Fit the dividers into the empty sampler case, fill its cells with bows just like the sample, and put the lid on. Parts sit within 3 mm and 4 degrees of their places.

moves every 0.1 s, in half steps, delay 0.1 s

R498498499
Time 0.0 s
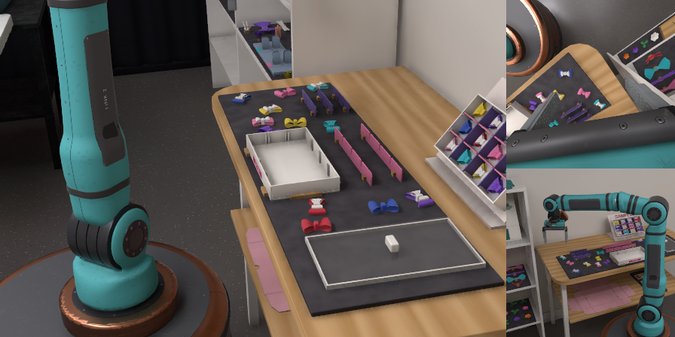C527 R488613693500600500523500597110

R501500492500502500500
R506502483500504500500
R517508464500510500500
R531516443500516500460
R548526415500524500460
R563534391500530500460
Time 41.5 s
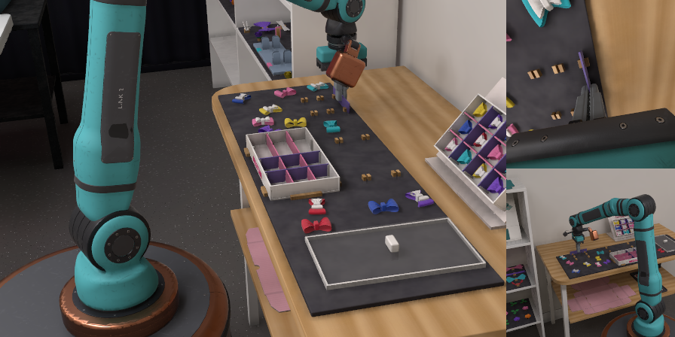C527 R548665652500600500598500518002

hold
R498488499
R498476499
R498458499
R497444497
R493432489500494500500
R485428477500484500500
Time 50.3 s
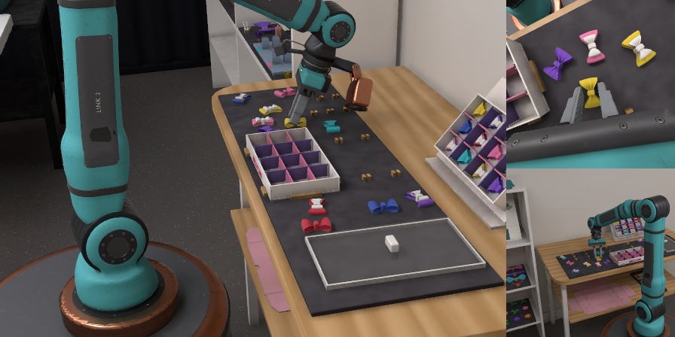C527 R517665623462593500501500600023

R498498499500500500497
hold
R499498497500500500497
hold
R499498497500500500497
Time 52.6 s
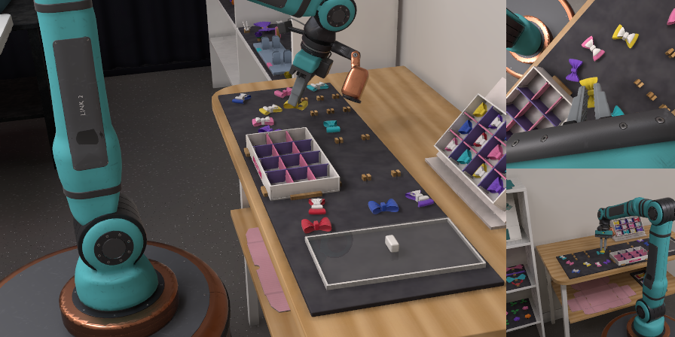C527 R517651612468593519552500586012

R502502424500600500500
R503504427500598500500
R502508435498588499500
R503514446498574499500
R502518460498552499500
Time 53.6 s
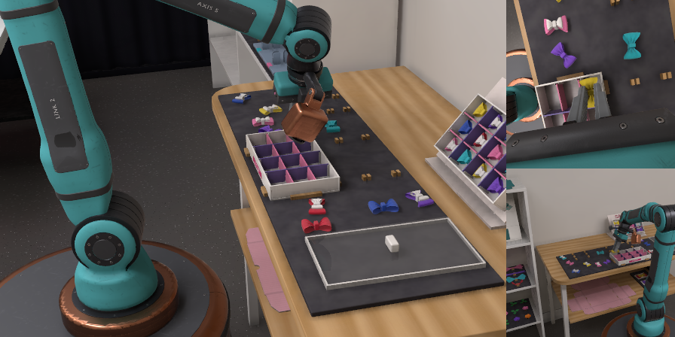C527 R518655595493593537598500518012

hold
hold
R498506499503500499500
R499516502
R499530502
R499540502
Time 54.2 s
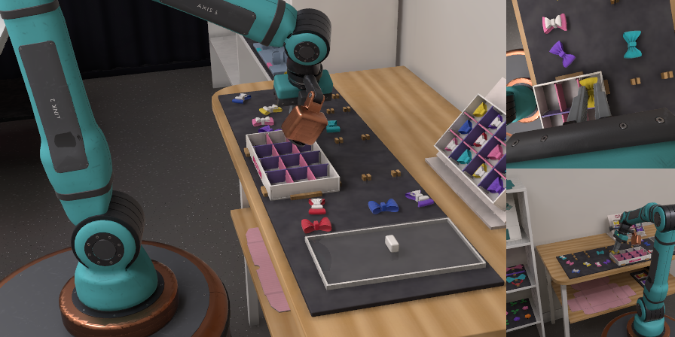C527 R518657594493593537598500518012

R498540499
R498534499
R498522499
hold
hold
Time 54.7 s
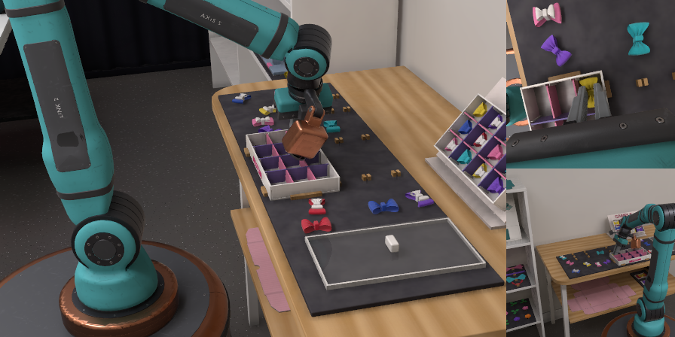C527 R518664594493592538598500518012

hold
hold
R498498499500500500504
hold
R498494499
R498484499
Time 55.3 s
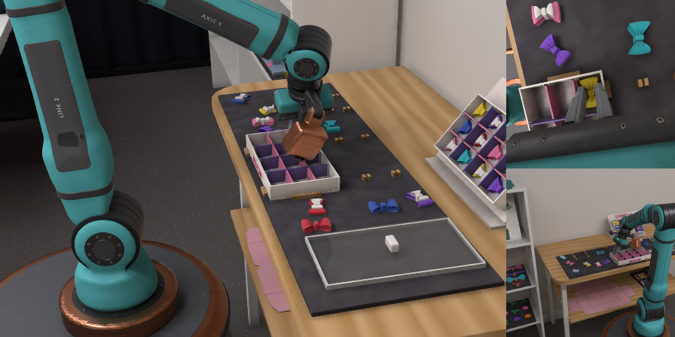C527 R518664594493592538598500518016

R498468499
R498452499
R502438494
R510428484
R528432463500498500500
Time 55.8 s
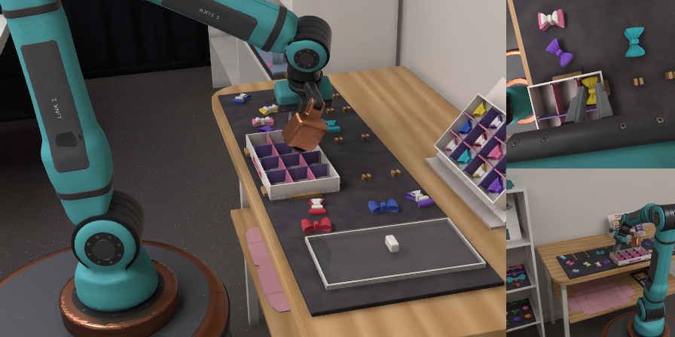C527 R518657594493592537598500518016

R549454435500496500500
R572478407500492500509
R590498382500490500500
R601506369499490502500
R607510360500490500500
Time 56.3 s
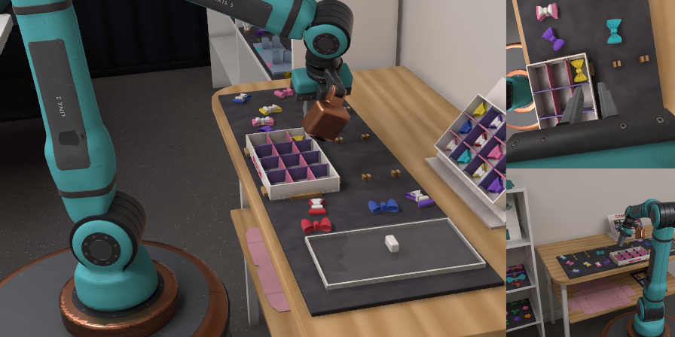C527 R530650579492592537598500522025

R608510356498490499500
R608512356498490499500
R608512356498490499500
R608512356498490499500
R603514363498490499500
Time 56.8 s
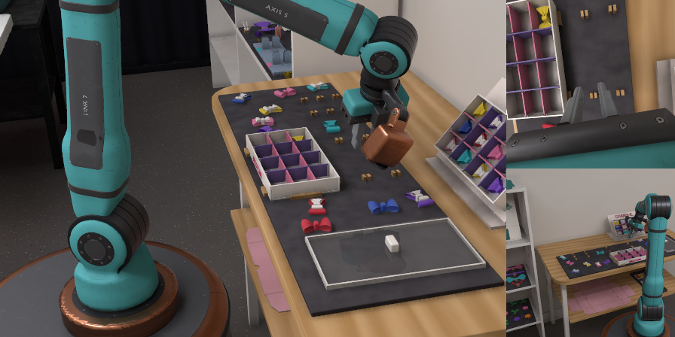C527 R549652555489592537596500528025

R592516376498490499500
R574520403498492499500
R549524435
R528524463
hold
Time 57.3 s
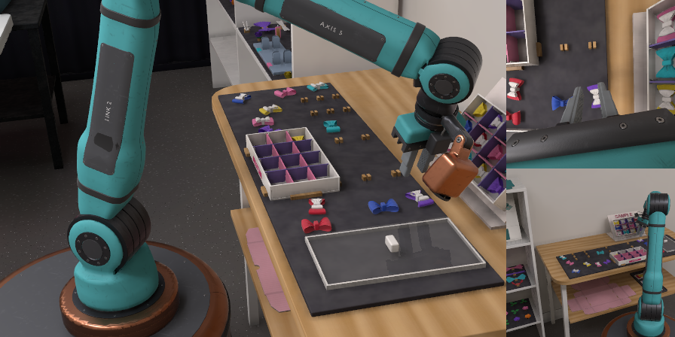C527 R567656532487593536594500534025

hold
hold
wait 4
R499498504
hold
hold
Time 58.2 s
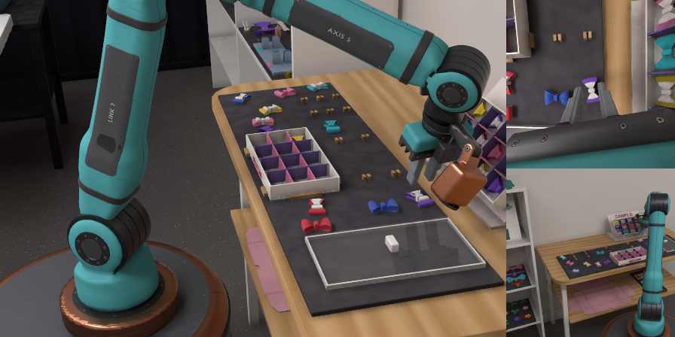C527 R568658530487593535594500534025

hold
hold
R496512499500498500500
R496524499
R496536501
R496538501
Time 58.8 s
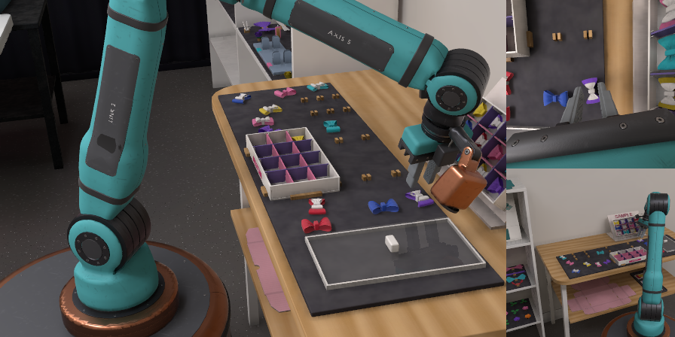C527 R568661530487593535594500535025

R497528501
R498516499
hold
hold
hold
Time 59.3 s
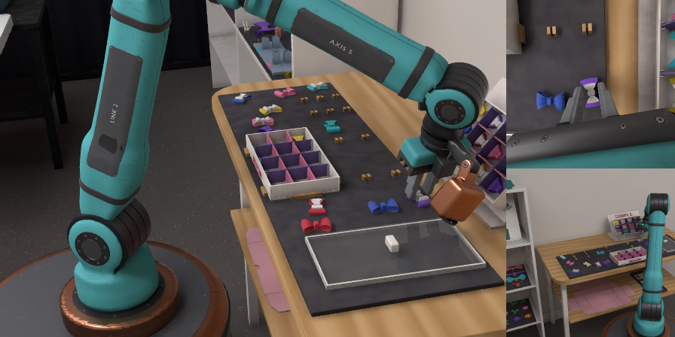C527 R567665530487593535594500535025

R499498502500500500497
hold
R499498502500500500497
hold
R497498501500500500497
hold
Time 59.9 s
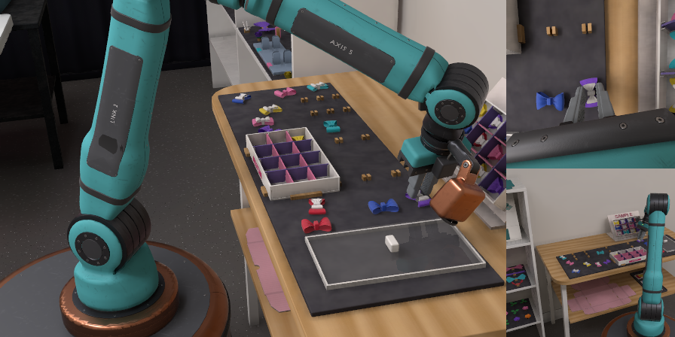C527 R568665530487593535594500535019

R497498501500500500497
hold
R499498502500500500497
hold
hold
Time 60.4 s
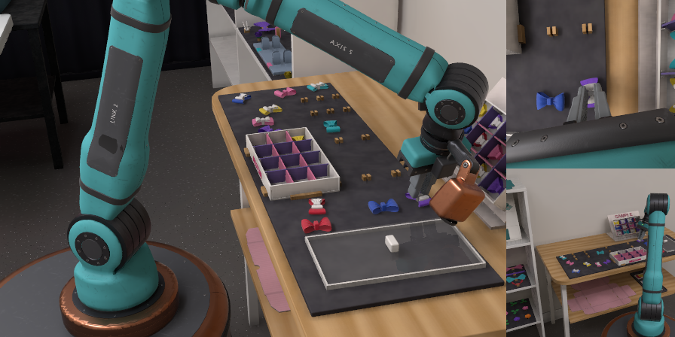C527 R567665530487593535594500535012

hold
hold
R498498499
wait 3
R497488501
R499476502
R499458502
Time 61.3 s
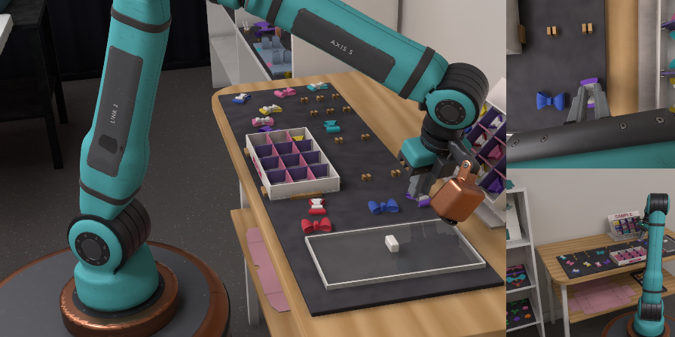C527 R567664530487593535594500534012

R497444503
R490432511
R477428523500502500500
R452444551500506500500
R425464577500508500500
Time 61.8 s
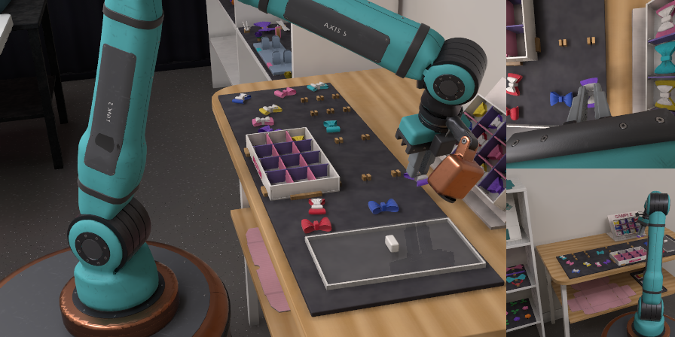C527 R566653532487593535594500534012

R401484602500510500500
R386494620500512500500
R379498628500512500500
R375500631500514500500
R374502631500512500500
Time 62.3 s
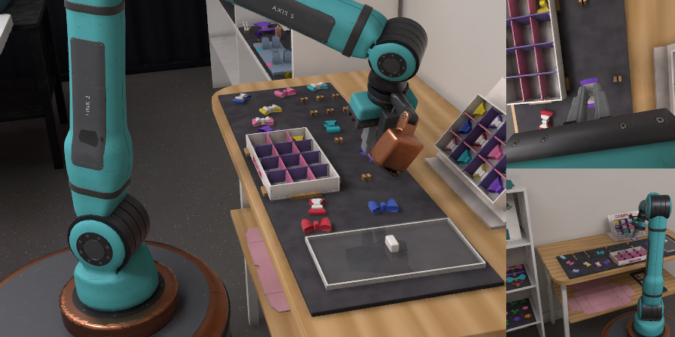C527 R544651555490593536596500526012

R374502629500512500500
R384506619502512501500
R400510604502510501500
R428518574502508501500
R455522547
